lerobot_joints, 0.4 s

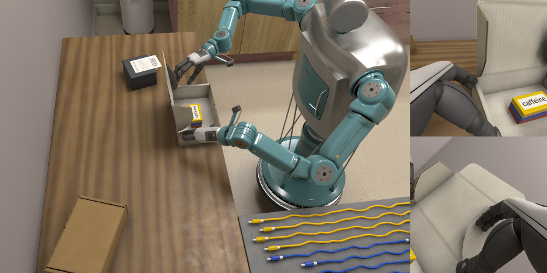R joints 77 56 -76 117 -1 -37 76, 629 -156 917, 63 26 -74, 67 30 68, 69, tips 15 4 125, 21 89 125, 4 88 125. L joints 59 26 -37 91 58 -62 46, 627 63 862, -9 -68 -73, -99 10 3, 96, tips 17 14 122, 20 -107 124, 4 -107 125. Torso joints 188. Base. Camera 948 870 1940, -24 -57 -79, -95 32 6
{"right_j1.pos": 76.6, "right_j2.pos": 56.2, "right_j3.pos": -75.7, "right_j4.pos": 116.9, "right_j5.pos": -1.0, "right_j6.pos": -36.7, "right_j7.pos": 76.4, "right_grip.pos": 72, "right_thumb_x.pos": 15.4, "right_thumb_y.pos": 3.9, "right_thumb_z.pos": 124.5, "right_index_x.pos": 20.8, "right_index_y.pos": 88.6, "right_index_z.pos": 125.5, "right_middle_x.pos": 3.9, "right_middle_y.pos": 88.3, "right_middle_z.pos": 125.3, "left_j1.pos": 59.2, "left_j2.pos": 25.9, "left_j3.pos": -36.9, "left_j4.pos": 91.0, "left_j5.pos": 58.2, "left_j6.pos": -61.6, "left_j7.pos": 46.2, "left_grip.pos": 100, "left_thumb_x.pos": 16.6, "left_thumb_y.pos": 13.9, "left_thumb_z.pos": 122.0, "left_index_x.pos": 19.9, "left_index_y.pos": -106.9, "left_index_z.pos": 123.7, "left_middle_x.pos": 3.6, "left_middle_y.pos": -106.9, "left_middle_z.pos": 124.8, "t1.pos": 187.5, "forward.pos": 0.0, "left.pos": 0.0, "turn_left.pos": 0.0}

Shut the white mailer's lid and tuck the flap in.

{"right_j1.pos": 75.7, "right_j2.pos": 49.8, "right_j3.pos": -74.8, "right_j4.pos": 109.7, "right_j5.pos": -6.5, "right_j6.pos": -37.5, "right_j7.pos": 74.6, "right_grip.pos": 74, "right_thumb_x.pos": 15.4, "right_thumb_y.pos": 4.0, "right_thumb_z.pos": 124.5, "right_index_x.pos": 21.1, "right_index_y.pos": 89.4, "right_index_z.pos": 125.4, "right_middle_x.pos": 4.0, "right_middle_y.pos": 90.0, "right_middle_z.pos": 125.0, "left_j1.pos": 58.4, "left_j2.pos": 25.6, "left_j3.pos": -37.7, "left_j4.pos": 89.7, "left_j5.pos": 57.9, "left_j6.pos": -60.8, "left_j7.pos": 44.4, "left_grip.pos": 94, "left_thumb_x.pos": 6.0, "left_thumb_y.pos": 5.2, "left_thumb_z.pos": 123.0, "left_index_x.pos": 16.4, "left_index_y.pos": -105.0, "left_index_z.pos": 124.4, "left_middle_x.pos": 3.5, "left_middle_y.pos": -106.9, "left_middle_z.pos": 124.7, "t1.pos": 186.6, "forward.pos": 0.1, "left.pos": 0.0, "turn_left.pos": 0.0}
